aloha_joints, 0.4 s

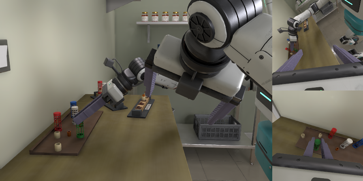R joints 81 6 -65 69 -140 67 40, 718 47 930, 74 27 -61, 34 -94 0, 24. L joints 70 78 -31 105 -46 90 -64, 387 258 1059, 17 -76 -62, -93 8 -35, 128. Torso joints 215. Base. Camera 380 747 1196, 20 -95 -22, -98 -20 0
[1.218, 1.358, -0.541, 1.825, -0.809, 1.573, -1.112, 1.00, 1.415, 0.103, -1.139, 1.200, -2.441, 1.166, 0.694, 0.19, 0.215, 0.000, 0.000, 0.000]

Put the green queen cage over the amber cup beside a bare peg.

[1.217, 1.358, -0.541, 1.824, -0.808, 1.573, -1.113, 1.00, 1.436, 0.261, -1.092, 1.404, -2.402, 1.294, 0.738, 0.11, 0.215, 0.000, 0.000, 0.000]
